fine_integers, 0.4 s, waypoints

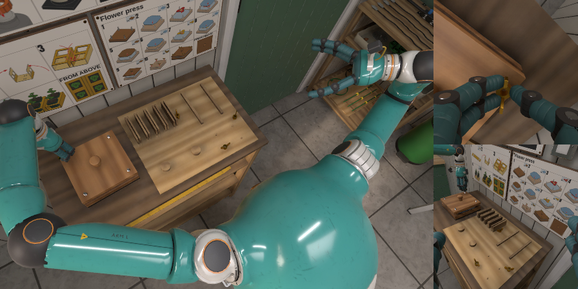R 317 -217 391, 66 67 -34, 74 -65 15, 126, tips 0 -75 146, 12 74 147, -12 74 147. L 576 445 99, 2 -4 -100, 80 61 0, 6, tips 0 13 145, 12 -10 146, -12 -12 147. Base. Camera 83 292 892, 32 -31 -89, -54 -84 10
31669,-21724,39055,-20564,-10644,-15488,12610,0,-7489,14558,1151,7363,14674,-1151,7363,14674,57631,44493,9917,13775,27814,-339,619,0,1276,14504,1152,-952,14639,-1151,-1155,14660,0,0,0

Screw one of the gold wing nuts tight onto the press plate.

31708,-21754,39034,-20569,-10640,-15483,12610,0,-7487,14560,1151,7360,14675,-1152,7360,14675,57693,44532,9059,13753,27820,-331,0,0,564,14202,1152,-591,14504,-1152,-446,14371,-20,14,0
